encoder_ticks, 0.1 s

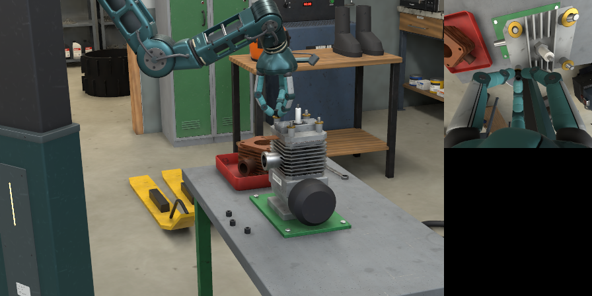R joints 60 24 92 37 -98 121, 358 -356 260, -1 0 -100, -98 -17 1, 14, tips 0 -15 152, 14 8 152, -13 7 152. Torso joints 828. Base. Camera -1030 -1164 664, 78 55 -30, 57 -82 -3
2732,2326,3094,2470,928,3430,14,0,-15,152,14,8,152,-13,7,152,828,0,0,2048

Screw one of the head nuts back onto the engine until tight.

2742,2374,3009,2534,815,3239,0,0,-9,148,3,2,146,-2,1,146,828,0,0,2048
